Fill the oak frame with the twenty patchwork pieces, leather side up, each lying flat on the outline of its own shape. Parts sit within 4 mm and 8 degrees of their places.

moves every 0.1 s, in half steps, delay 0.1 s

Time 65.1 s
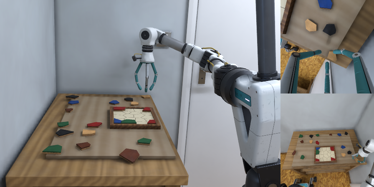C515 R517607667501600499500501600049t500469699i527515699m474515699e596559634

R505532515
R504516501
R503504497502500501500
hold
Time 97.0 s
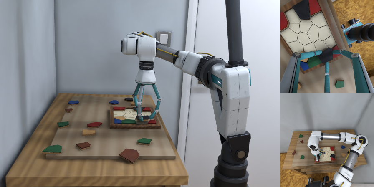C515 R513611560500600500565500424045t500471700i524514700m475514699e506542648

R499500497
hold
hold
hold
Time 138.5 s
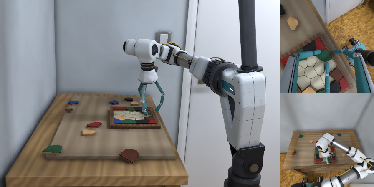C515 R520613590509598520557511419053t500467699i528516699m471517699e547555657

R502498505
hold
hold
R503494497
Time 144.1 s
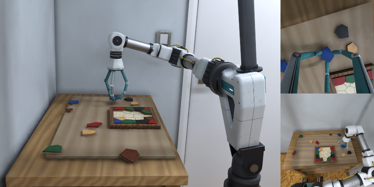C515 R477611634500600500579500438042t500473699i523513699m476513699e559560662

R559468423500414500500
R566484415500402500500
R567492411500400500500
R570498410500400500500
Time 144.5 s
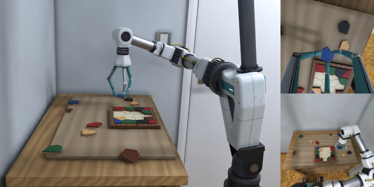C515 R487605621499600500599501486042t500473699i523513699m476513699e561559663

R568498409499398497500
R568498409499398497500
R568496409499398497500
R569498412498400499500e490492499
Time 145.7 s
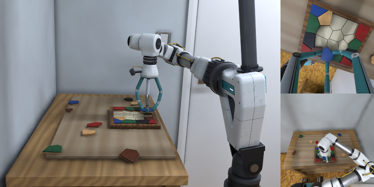C515 R517609580500600500507500600042t500473699i523513699m476513699e552556659

hold
hold
hold
R503498499
R504500499m506499499
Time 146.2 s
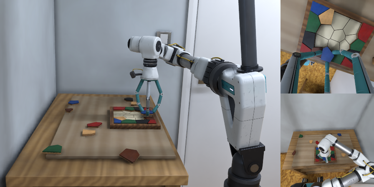C515 R518611580500600500507500600042t500473699i523513699m476513699e552557659

R504502499
R504504499
R503504499
hold
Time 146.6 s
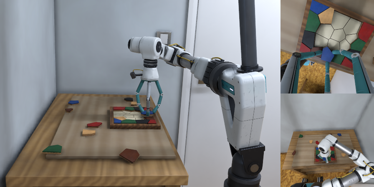C515 R518612580500600500507500600042t500473699i524513700m477514699e553557659

hold
hold
Rt500502500i495498499m503498500
Rt500501500i498499500m501499500
Rt500499500i501500500m500501500
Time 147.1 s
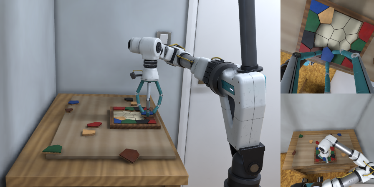C515 R518612580500600500507500600042t500473699i524513700m477514699e553558660

Rt500499500i501501500m499501500
Rt500498500i502501500m499501500
Rt500497500i502501500m498501500
Rt500495500i505503500m496503500
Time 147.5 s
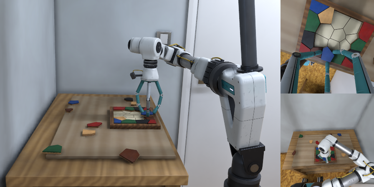C515 R518612580500600500507500600045t500471699i525514700m475515700e553558660

Rm496502500
Rm497501500
Rt500499500m498500500
hold
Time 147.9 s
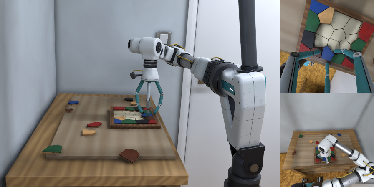C515 R518612580500600500507500600056t500466699i530517700m471517700e553558660

hold
R503480497t500502500i496498499m504498499
R499462496500502500500t500508499i489494498m510494498
R483456481499510502500t500502499i496498499m503498499
R462466463500522500500t500498501i503502501m497502501e452474475
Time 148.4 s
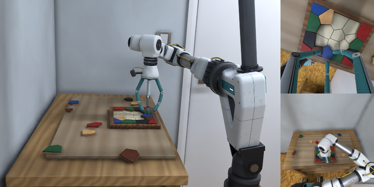C515 R518609580500600500508500600042t500471699i523513699m477513698e552557659

R433480436502538501500t500496501
R410490418502550501500
R400496405500558500500
R394498404499560502500e403472421
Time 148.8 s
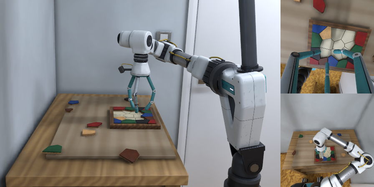C515 R505605569500600500531500595052t500467699i528516700m472516699e538551651

R396498404499560502500
R396496404501560503500
R396498404499560502500
R394498404499560502500
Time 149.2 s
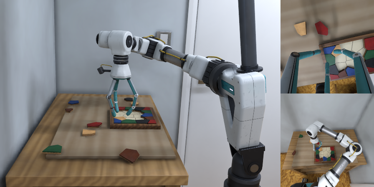C515 R486605552501600500564499577053t500467699i528516700m472516700e520546635

R394498404499560502500
R399500407499560502500
R415518422501550504500
R436534440501538504500e467506436
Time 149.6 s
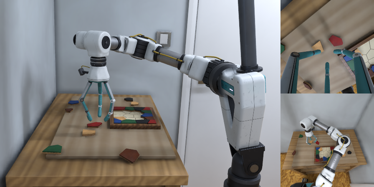C515 R466606535501600500588499548053t500467699i528516700m472516700e507544616

R464542464499522504500
R484534484499510502500
R499520497
hold
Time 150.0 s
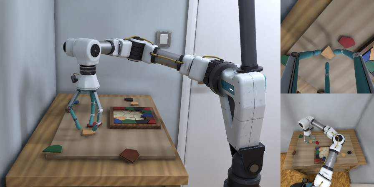C515 R460613529500600500593500536053t500467699i528516700m472516700e502546607

R504500499
hold
hold
R503510499
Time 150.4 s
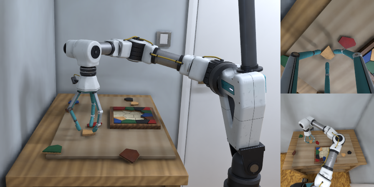C515 R460613529500600500593500536053t500467699i528516700m472516700e502546607

R502522501
R502524501
R503516499
hold
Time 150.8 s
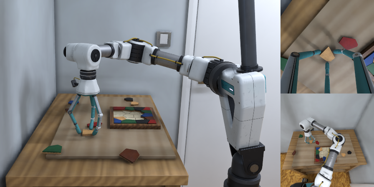C515 R460617530500600500593500536053t500467699i528516700m472516700e502548608

hold
hold
R503498499t500503500i497498500m502499500
Rt500505500i495497500m504497500
Rt500505500i495497500m504497500
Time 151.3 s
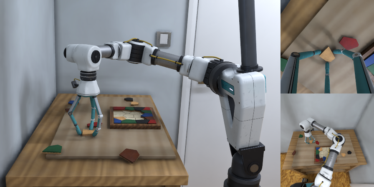C515 R460618530500600500593500536049t500469699i527515700m473516699e502548608

Rt500505500i495497500m504498500
Rt500505500i495497500m504498500
Rt500502499i497498499m503498499
R503494499t500503499i494496498m506496498
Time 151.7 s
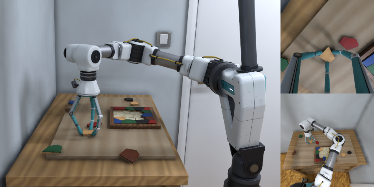C515 R460618530500600500593500536041t500473700i523513700m476514700e502548608

R503476499
R504456499500498500500t500504499i494497498m505497499
R518440510499484502500i494498498m505498499
R536440525499466502500
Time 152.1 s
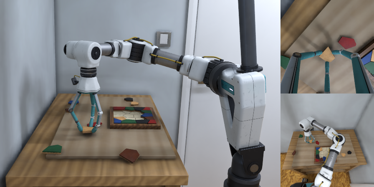C515 R460613530500600500593500537041t500473699i523513700m476513699e502547608

R561452545500442500500
R579470559501424498500
R590484570501412498500
R593494573500410500500e556510589
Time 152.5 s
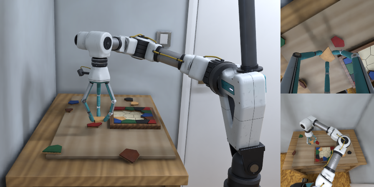C515 R471606538500600500573500568041t500473699i523513699m476513699e507544616

R594498571500408500500
R594498571501408498500
R594498569501408498500
R594498571501408498500
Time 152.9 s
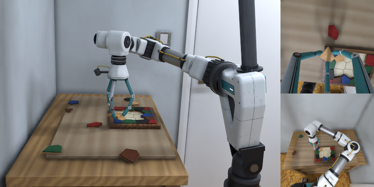C515 R487605552499600499525501597041t500473699i523513699m476513699e517547632

R594498571501408498500
R591498568503410499500
R576508556503424499500
R559516542501442498500
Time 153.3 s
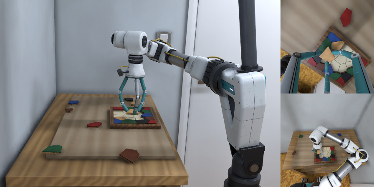C515 R503606565499600499469500595041t500473699i523513699m476513699e530551645

R534526523501466498500
R516528510501484498500e524510517
hold
R503508499
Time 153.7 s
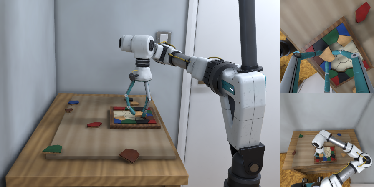C515 R509610569500600500450500587041t500473699i523513699m476513699e537554651

hold
hold
hold
R499500497500502500500
R499504497
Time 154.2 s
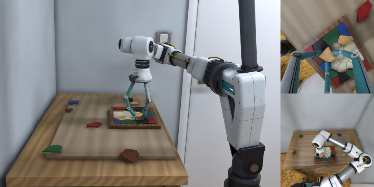C515 R509611569500600500450500587041t500473699i523513699m476513699e537554651

R499506497
R501506498
Ri495497499m505496499
hold
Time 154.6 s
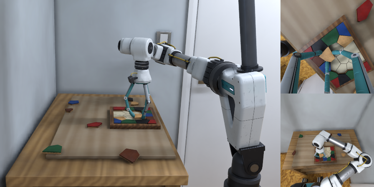C515 R509612569501600500451500587041t500473699i523513699m476513699e537555651

R503498497499502502500
R505498498
R505498498500502500500
R505498498500502500500
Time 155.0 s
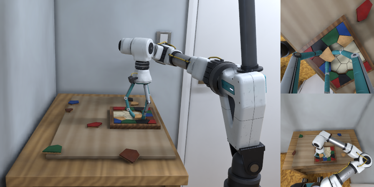C515 R509613569500600500452500588041t500473699i523513700m476513699e538555651

hold
hold
hold
Rt500503500i496498499m504498499
Rt500501500i499499500m501499500
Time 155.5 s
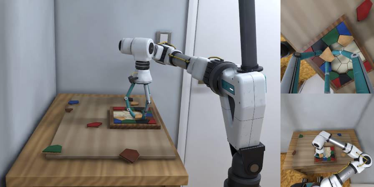C515 R509613569500600500452500588041t500473699i523513700m476513700e538555651

Rt500499500i501500500m499500500
Ri501501500m499501500
Rt500498500i502501500m498501500
Rt500498500i502502500m497501500
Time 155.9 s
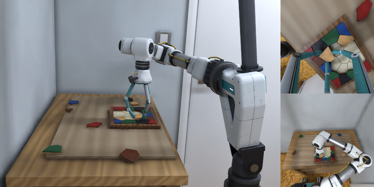C515 R509613569500600500452500588043t500472699i524514700m475514700e538555651

Rt500495500i505503500m495503500
Rm495503500
Rm496503500
hold
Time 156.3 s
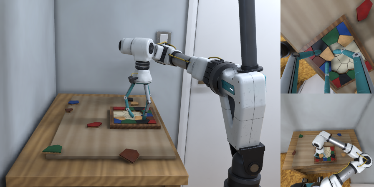C515 R509613569500600500452500588053t500467699i529516700m471516699e538555651

Rm498502500
Rm499501500
Rm500501500
hold
Rm501500500
hold
R501494498t500499500i501501500
R501478498
R502462494502502501500t500499500
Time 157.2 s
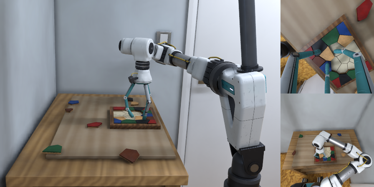C515 R509612569500600500452500588056t500466699i530517700m470518699e538555651

R501458473504510501500
R498466444508522501500
R494480407514538503500e403456413
R492490377518550504500e383448381
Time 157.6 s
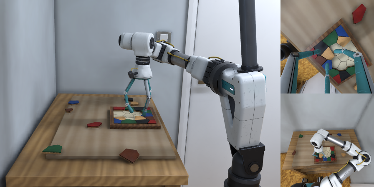C515 R509606565500600501457499590057t500465699i530518700m470518699e532551647

R494496360519558507500e381444350
R493498356520560509500
R493498358519560511500
R495498356519560513500e436442325
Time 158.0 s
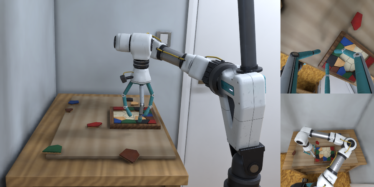C515 R507605543499599513489487599057t500465699i530518700m470518699e510541621

R494500358517560517500e460430323
R494500358519560519500e476434320
R493502358518558521500
R490500359518558521500e502470318
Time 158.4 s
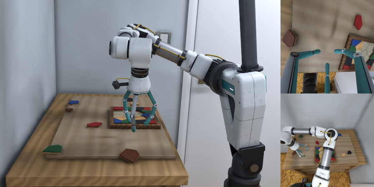C515 R506605519498596526527475593057t500465699i530518700m470518699e501530587

R493502358517556523500e522464321
R495508363517554525500e534476325
R495524382513546524500e534496349
R497540412510534518500e522520389
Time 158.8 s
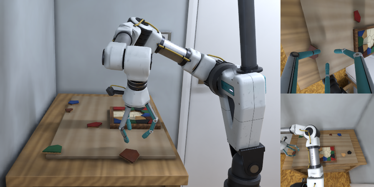C515 R503606494497592539561471573057t500465699i530518700m470518699e504524553

R498544451504520512500
R499538478
R499522496
hold
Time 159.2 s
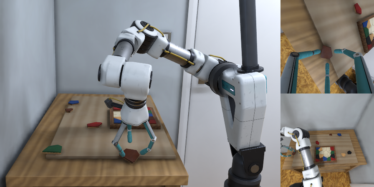C515 R503613483497590544575473561057t500465699i530518700m470518699e507527538

hold
hold
hold
R503502503497500501500
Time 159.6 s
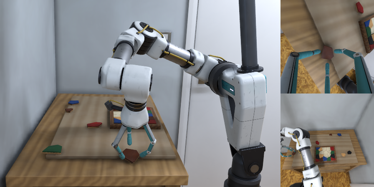C515 R503614483496590543575474561057t500465699i530518700m470518699e506528538

R503506510496500501500
R502512511
R500516511497500501500
R499516508
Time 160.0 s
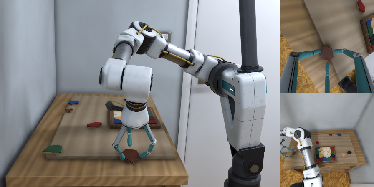C515 R503616484496591542575475562057t500465699i530518700m470518699e506528540

R501512504
R503506503
hold
hold
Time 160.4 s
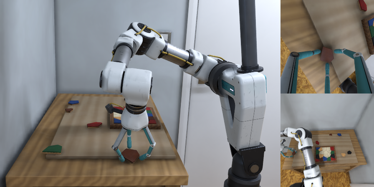C515 R502618485495591541575476562057t500465699i530518700m470518699e505529541

hold
Rt500503500i497498500m502498500
Rt500505500i495497500m504497500
Rt500505500
Rt500505500i495497500m504498500
Rt500505500i495497500m504498500
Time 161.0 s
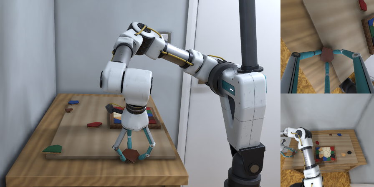C515 R503618485495591541575476562048t500470699i526515700m473516699e505529541

Rt500499500i499499500m500500501
Rt500504499i494496498m505497499
hold
R501496498t500506499m506497498
